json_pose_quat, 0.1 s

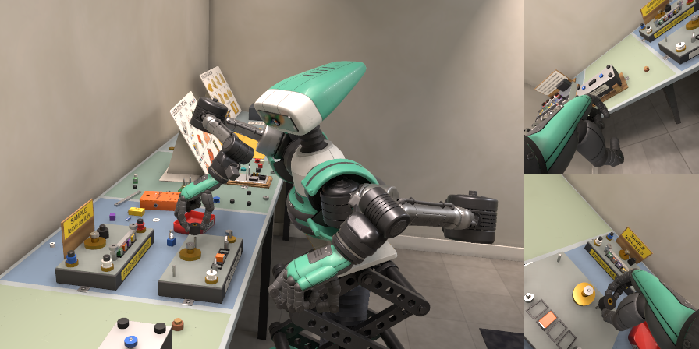R 432 82 106, -1 0 -100, 100 -7 -1, 22, tips 15 29 124, 24 66 126, 6 65 125, -11 43 56, -22 42 51. L 283 580 167, 1 0 -100, -99 16 -1, 23, tips 16 -20 107, 17 -73 108, 6 -43 74, -10 -40 66, -22 -39 60. Base. Camera 509 1290 663, -19 -93 -33, -98 18 5
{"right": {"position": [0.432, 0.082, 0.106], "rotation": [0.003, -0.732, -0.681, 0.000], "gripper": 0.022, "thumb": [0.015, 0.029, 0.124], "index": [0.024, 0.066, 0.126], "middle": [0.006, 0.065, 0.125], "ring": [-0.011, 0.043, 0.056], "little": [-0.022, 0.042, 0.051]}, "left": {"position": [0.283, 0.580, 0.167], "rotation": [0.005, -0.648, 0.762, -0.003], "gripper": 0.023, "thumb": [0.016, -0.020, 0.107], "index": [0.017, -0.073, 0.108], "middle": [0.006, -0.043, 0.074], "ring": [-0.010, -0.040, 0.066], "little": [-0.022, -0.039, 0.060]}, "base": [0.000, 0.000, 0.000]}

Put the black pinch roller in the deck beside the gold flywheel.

{"right": {"position": [0.432, 0.083, 0.105], "rotation": [0.003, -0.733, -0.680, -0.003], "gripper": 0.006, "thumb": [0.016, 0.041, 0.121], "index": [0.023, 0.059, 0.123], "middle": [0.006, 0.061, 0.123], "little": [-0.021, 0.041, 0.052]}, "left": {"index": [0.016, -0.074, 0.108], "middle": [0.006, -0.044, 0.074], "little": [-0.021, -0.039, 0.060]}}
